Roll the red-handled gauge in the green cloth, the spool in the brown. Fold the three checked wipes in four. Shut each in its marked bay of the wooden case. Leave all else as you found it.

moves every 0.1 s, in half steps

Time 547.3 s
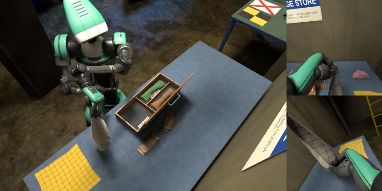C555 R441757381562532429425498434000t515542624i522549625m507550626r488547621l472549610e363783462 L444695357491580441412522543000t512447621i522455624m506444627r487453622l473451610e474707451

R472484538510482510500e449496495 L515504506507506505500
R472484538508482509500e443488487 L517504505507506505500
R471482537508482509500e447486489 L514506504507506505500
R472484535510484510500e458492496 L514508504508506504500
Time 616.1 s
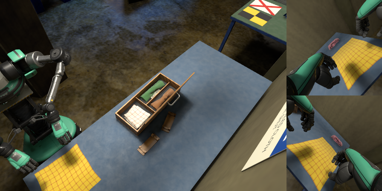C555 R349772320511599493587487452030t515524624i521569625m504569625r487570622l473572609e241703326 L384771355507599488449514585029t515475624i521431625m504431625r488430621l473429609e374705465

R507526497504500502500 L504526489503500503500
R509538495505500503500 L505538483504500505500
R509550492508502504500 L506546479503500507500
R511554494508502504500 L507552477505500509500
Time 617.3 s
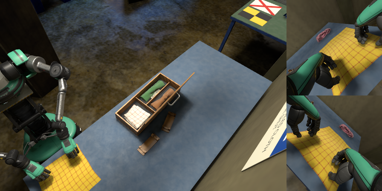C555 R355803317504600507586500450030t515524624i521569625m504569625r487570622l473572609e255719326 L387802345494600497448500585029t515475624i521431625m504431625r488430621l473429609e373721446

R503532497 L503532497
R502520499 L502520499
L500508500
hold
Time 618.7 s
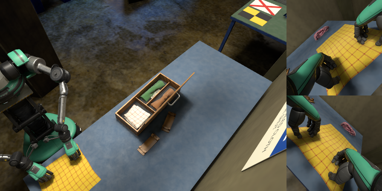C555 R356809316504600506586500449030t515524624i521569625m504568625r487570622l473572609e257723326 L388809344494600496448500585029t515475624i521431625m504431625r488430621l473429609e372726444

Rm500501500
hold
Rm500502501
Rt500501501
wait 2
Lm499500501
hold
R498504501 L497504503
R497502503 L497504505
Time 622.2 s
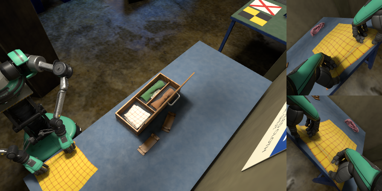C555 R346809327496599510586508450027t515526624i521568625m504570625r487567622l472569609e251720324 L377808356489599504448491585030t515476624i521431625m504431625r488430621l473428609e375722452

R497500505509500514500 L498500501513500507500
R497500505509498514500 L498500501513500507500
R497500505509498514500 L500500500513502507500
R497500505507500512500m500498500 L500500500512502508500
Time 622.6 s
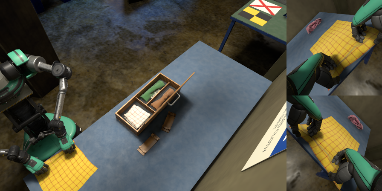C555 R345808328487598515585518451031t515524624i521569625m504571625r487570622l472572609e253720325 L377808356484598513450481584029t515476624i521430625m504433625r488430621l473428609e374723449

R497502505506500511500 L498500501511500507500m500498500
R498502504503500507500m500498501 L498500501508500504500m500497501
Rm500498501 Li500502500
R498502501501500502500 L498502501501500502500
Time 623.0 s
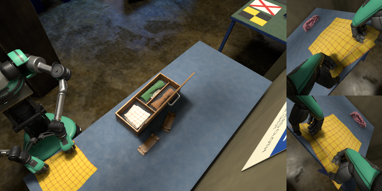C555 R345808328483597518584524451031t515524624i521570625m504570625r487570622l472572609e255720326 L376808356482597518451475583030t515476624i521429625m504431625r488430621l473428609e374723447

Li500503500m500499500
R497502503501500502500
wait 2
Rm499498500
L497502503
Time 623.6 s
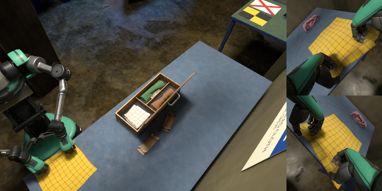C555 R345808328482597518584525452030t515524624i521570625m504569626r487570622l472572609e255720326 L376808356481597518451475583030t515476624i521431626m504431625r488430621l473428609e374723447

L495502507m500499500
R496502501 L492500509
L490500510i500499500
R494502502500500500500m501499500 L489500512
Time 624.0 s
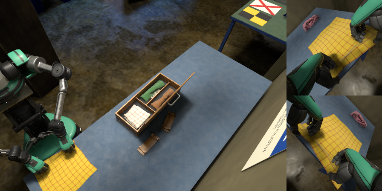C555 R344808329482597518584525452030t515524624i521570625m503569626r487570622l472572609e255720326 L375808358481597518451475583030t515476624i521432626m504430625r488430621l473428609e374723449

L489500512m501500501
R495502504 L489498512
L489498512m501501501
R497500503m500500499 L490500510m500501500
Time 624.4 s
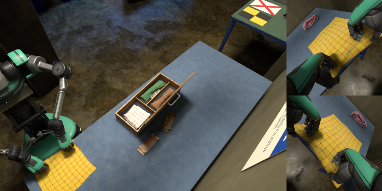C555 R344808329482597518584524452030t515524624i521570625m504569625r487570622l472572609e254720326 L373807360481597518451475583031t515476624i521430626m505429626r488430621l473428609e375722451

L493500508
Lm499502499
R498500501m500501500
Ri500499500m500501501 Li500501499
hold
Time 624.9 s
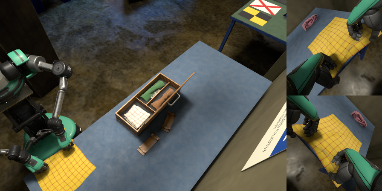C555 R343808329482597518584525452030t515524624i521570625m504569625r487570622l472572609e254720325 L372807361481597518451475583030t515476624i521431625m504431625r488430621l473428609e375722451

Rt500497500i500502500m500504501r500503500l500504500 Lm500499500
R500494500t500491500i500510500m500510500r500509500l500509500 L500498500
R497486500t500491500i500512500m500513500r500509500l500509500 L500496500i500500501
R493474501500498497500t500493500m500512500 L500492500
R486468501498498494500i500502500m500503500 L498488501
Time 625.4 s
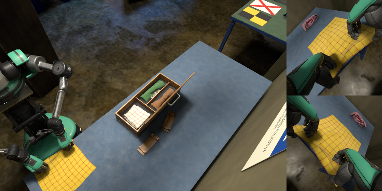C555 R343806329483597518585524452050t515516624i521580625m504581625r487579622l472581609e252719325 L372807361481597518451475583030t515476624i521431625m504431625r488430621l473428609e375721452

R483476501491500486500m500499500l500501500 L498486501
R483488504485500479500m500497500 L498484501
R479496506483498473500 L503486503
R478496508482496468500 L504486505
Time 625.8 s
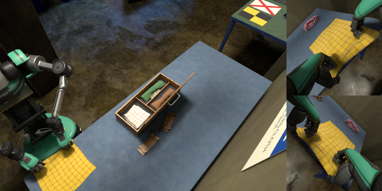C555 R340802330496600509587508451050t515514624i521580625m504580625r487579622l472582609e244717323 L372804361481597518451475583030t515476624i521431626m504430625r488430621l473428609e375720452

R475500507482496468500e442518488 L506490508
R475502507483496470500e447528492 L505490509499498498500
R475502507482498471500 L507494512
R475500507480498469500 L507492512500496500500
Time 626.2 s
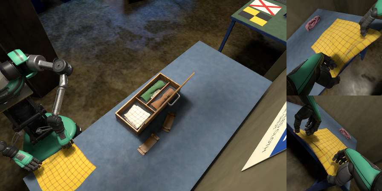C555 R336802331518598497587483454050t515514624i521580625m504579625r487579622l472582609e232722321 L373802363482597517450476583030t515476624i521431626m504430625r488430621l473428609e376719455

R472504507482498468500 L506498513500494500500
R474504506483498470500 L506496511
R475504504483498470500 L507496512500496500500
R478506505480496469500 L509496514
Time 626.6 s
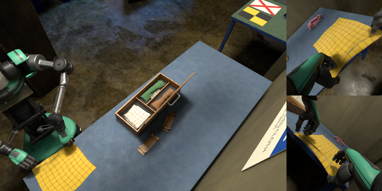C555 R331802332539591485581459459050t515514624i521580625m504579625r487579622l472582609e220732321 L375801366481597516447476581030t515476624i521431626m504430625r488430621l473428609e376719457

R478508505480498469500e465540508 L509496514500496500500
R480510504480498469500e473536509 L507496512502496499500
R481514502482498468500 L507496512502496499500
R483516501484498467500 L509496511500496500500
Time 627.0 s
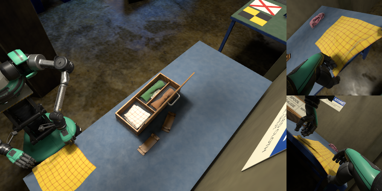C555 R328803332557578475571437467050t515514624i521580625m504579625r487579622l472582609e214740323 L376800368481597516445476580030t515476624i521431626m504430625r488430621l473428609e377718460

R483522501485500469500 L509498514
R484524500485500469500 L507498512500496500500
R489528499484500467500 L507496512
R492530499485500469500 L507498512500496500500
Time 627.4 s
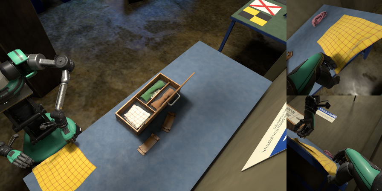C555 R325807332573560467554420475050t515514624i521580625m504579625r487579622l472582609e214749325 L378800371480597515443476578030t515476624i521431626m504430625r488430621l473428609e377718462

R493528498486500470500e533540506 L507498512e500492510
R494524499490500475500 L506498511500498500500
R497516500492500481500 L503496507500498500500
R497510500496500488500 L502498506
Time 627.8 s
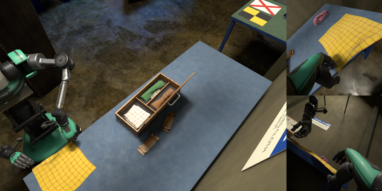C555 R324811332583543463539410482050t515514624i521580625m504579625r487579622l472582609e220756326 L379800373480597515441476577030t515476624i521431626m504430625r488430621l473428609e377717464

R500504500
hold
R500500500
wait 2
L499500498500498500500
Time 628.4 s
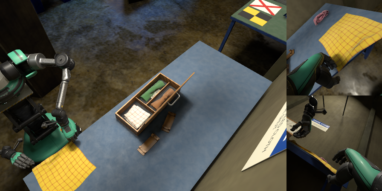C555 R324812332584541463537409483050t515514624i521580625m504579625r487579622l472582609e221757327 L379800373480597515441476577030t515476624i521431626m504430625r488430621l473428609e377717465

L497504500
L494508499499494498500
L492512499497492497500
L487516497497490497500
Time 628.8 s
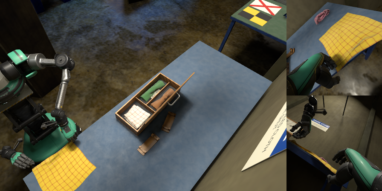C555 R324812332584541463537409483050t515514624i521580625m504579625r487579622l472582609e221757327 L378801373481597513438477575030t515476624i521431626m504430625r488430621l473428609e377717464

L487518497499490496500
L487516497500490497500
L489514496499492498500
L493510498499494498500
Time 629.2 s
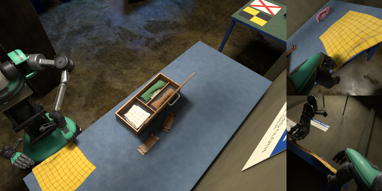C555 R324812331584541463537409483050t515514624i521580625m504579625r487579622l472582609e221757327 L376805372481598512433479571030t515476624i521431626m504430625r488430621l473428609e377718462

L497506500499496498500
L498502501
hold
hold
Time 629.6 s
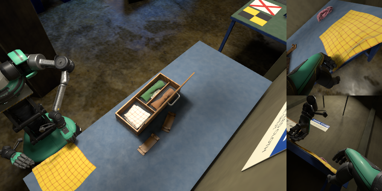C555 R324812331584541463537409483050t515514624i521580625m504579625r487579622l472582609e221757327 L375806372482598511431480570030t515476624i521431626m504430625r488430621l473428609e377718461

hold
L500502500
L500506500
L500508500
L500508500
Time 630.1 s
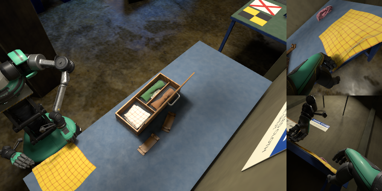C555 R324812331584541463537409483050t515514624i521580625m504579625r487579622l472582609e221757327 L375807372482598511431479570030t515476624i521431626m504430625r488430621l473428609e377719461

L498508501
hold
L500502500
L500502500
hold
L498502501
Li500499500
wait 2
L498502501
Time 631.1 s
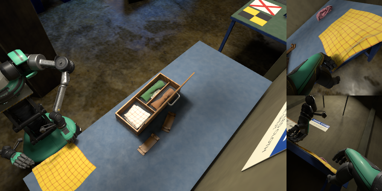C555 R324812332584541463537409483050t515514624i521580625m504579625r487579622l472582609e221757327 L375808372482598511431480570030t515476624i521431625m504431625r488430621l473428609e377720461

L495502504m501500501
L494500505501498502500
L493500508i500500499
L492500509
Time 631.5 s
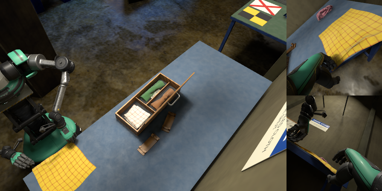C555 R324812332584541463537409483050t515514624i521580625m504579625r487579622l472582609e221757327 L375808372482598511431479569031t515476624i521430625m505430626r488430621l473428609e377719461

L493500508
L495500504i500500501m499500500
Li500500501
L498500501
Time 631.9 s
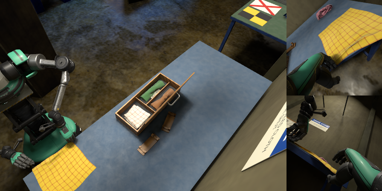C555 R324812332584541463537409483050t515514624i521580625m504579625r487579622l472582609e221757327 L374808374481598511431479569030t515476624i521430625m504431626r488430621l473428609e377719462

hold
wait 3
L500494500t500504500i500496500m500496499r500496500l500496500
R502500499 L500490500t500505500i500495500m500495499r500495500l500495500
R503500495 L501486502496502495500
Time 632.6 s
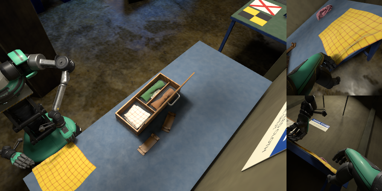C555 R324812331584541463537409483050t515514624i521580625m504579625r487579622l472582609e221757327 L374807374482598511431479569036t515478624i521427626m504428625r488427622l473425609e377719462

R505500493 L501488504491502492500m500498500
R505500493 L501492504485504484500
R507500492 L499496506481506479500
R505500491 L499500506477508478500
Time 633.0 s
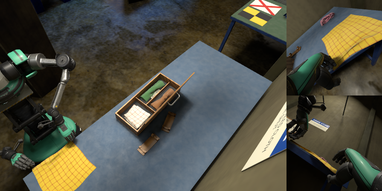C555 R325812330584541463537409483050t515514624i521580625m504579625r487579622l472582609e221757327 L374805374492600502431493572040t515480624i521425626m504426625r487425622l473423609e378719467

R505500491 L499502506476508476500e504516530
R505502491 L499504506476506476500
R505500491 L498502504476506476500
R505502491 L499504506477506478500
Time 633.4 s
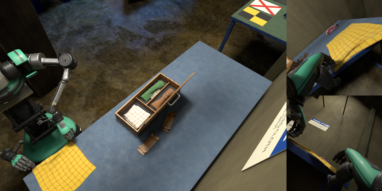C555 R327813328584541463537409483050t515514624i521580625m504579625r487579622l472582609e222757327 L375806374508599485436517575040t515480624i521425626m504426625r487425622l473423609e379724473

R507500492 L501504504475508479500
R507500492 L501506504474508477500
R505500491 L499506506476508476500e498532517
R505500491 L499506506476508476500
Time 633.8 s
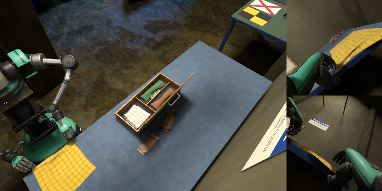C555 R328813326584541463537409483050t515514624i521580625m504579625r487579622l472582609e223757327 L375806375523592468444539573040t515481624i521425626m504426625r487425622l473423609e379731478

R507500492 L500506503475508479500
R507500492 L501510504472508481500
R508500491 L503510503471510483500
R508498491 L503512503471510483500e491546520
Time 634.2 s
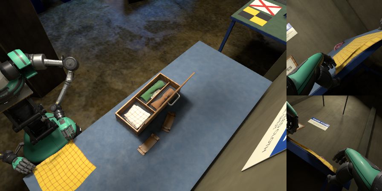C555 R329813324584541463537409483050t515514624i521580625m504579625r487579622l472582609e224757327 L376807375532580450456560567040t515481624i521425626m504426625r487425622l473423609e378738481

R508496494 L501512502472510484500e491544515
R506494495 L501512502472510484500
R503492495 L500512500471512483500
R503488495 L500510497471512483500
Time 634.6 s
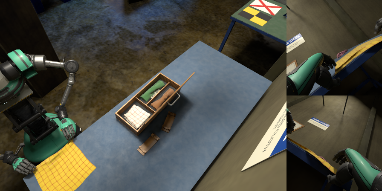C555 R331812323584541463537409483050t515514624i521580625m504579625r487579622l472582609e224757326 L376809374537564433468577556040t515481624i521425626m504426625r487425622l473423609e376746483

R502488499 L500510497475512485500
R500490500 L505506491481508489500
R500492500 L510502487489504493500
R500494500 L510498484
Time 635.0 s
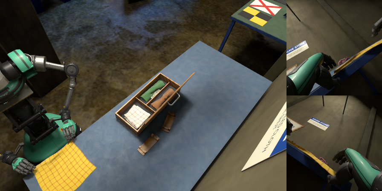C555 R331810323584541463537409483050t515514624i521580625m504579625r487579622l472582609e223756326 L377810372537551422478586546040t515481624i521425626m504426625r487425622l473423609e375751480

R500496500 L508498488499500498500
hold
hold
hold
R498500501t500505500i500495500m500495500r500495500l500495500 Lt500495500i500506500m500505500r500505500l499505500
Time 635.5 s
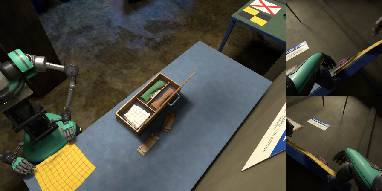C555 R331810323584541463537409483050t515514624i521580625m504579625r487579622l472582609e223756326 L378810371537550422479586546040t515481624i521425626m504426625r487425622l473423609e375751479

R496502501 L500500503
R494502502t500505500i500495500m500495500r500495500l500495500 Lt500495500i500506500r500505500l500505500
R495502504t500504500i500495500m500495500r500494500l500495500 L498500504t500496500i500506500m500505500r500505500l500505500
R497502503t500504500i500495500m500495500r500494500l500495500 Lt500496500i500506500r500505500l500505500
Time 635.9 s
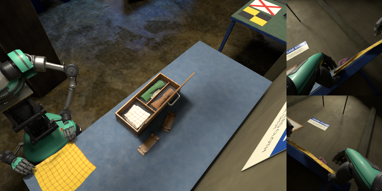C555 R330810323584541463537409483039t515519624i521574625m504574625r487573622l472576609e223756326 L378810371538550422479586546028t515475624i521432626m504431625r488431622l473429609e375751479

R497502503t500504500i500495500m500495500r500494500l500495500 L498500504t500496500i500506500m500505500r500505500l500505500
R497502503t500504500i500495500m500495500r500494500l500495500 Lt500496500i500506500m500505500r500505500l500505500
R497502503t500504500i500495500m500495500r500494500l500495500 L497500503t500496500i500506500m500505500r500505500l500505500
R497504503t500505500i500495500m500495500r500494500l500495500e507498499 L498500501t500496500i500506500m500505500r500505500l500505500
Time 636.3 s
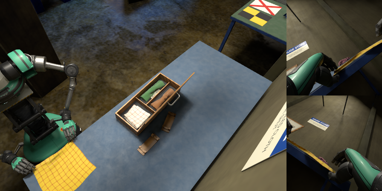C555 R330811323584541463537409483028t515524625i521567625m504567625r487566622l472569609e223756326 L378810372538550422479586546017t515471624i521440626m504437625r488437622l472436609e375751479

Rt500505500i500495500m500495500r500494500l501495500 L500502503t500496500i500506500m500505500r500505500l500505500
R498502501t500505500i500495500m500495500r500494500l501495500 L500500503t500495500i500507500m500505500r500505500l500505500
R496504501t500505500i500494500m500495500r500494500l500495500 L498500504t500495500i500506499m500505500r500505500l500505500
R494502502t500505500i500494500m500495500r500494500l500495500 Lt500495500m500505500r500505500l500505500
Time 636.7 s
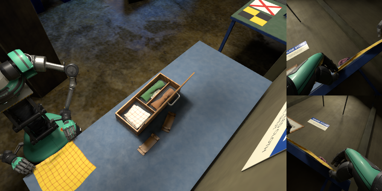C555 R329811324584541463537409483016t515530625i521561626m504561625r487558622l473563609e223756326 L378810372537550422479586546005t515465624i521447626m504443625r487443622l472442609e375751480

R494502502t500505500i500494500m500495500r500494500l500495500 L497500503t500495500i500506498m500505500r500505500l500505500
R497502503t500505500i500494500m500495500r500494500l500495500 L497502503t500495500m500505500r500505500l500505500
R498502501t500505500i500494500m500495500r500494499l500495500 L500502503t500494500m500505500r500505500l500505500
R498502501t499505500i500494500m500495500r500494499l500495500 Lt500492500i500504499m500505500r500505500l500505500
